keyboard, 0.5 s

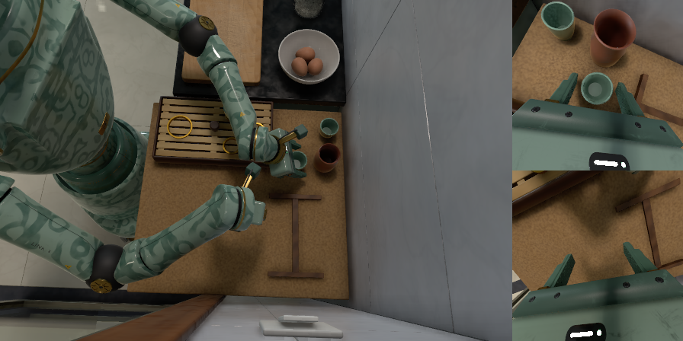R 1 817 161, 9 98 17, 98 -5 -19, 90. L 153 878 309, 61 79 9, 14 1 -99, 70. Base. Camera 914, 4 95 30, 100 -4 0

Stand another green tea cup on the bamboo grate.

L> a2 r20 e1 x25
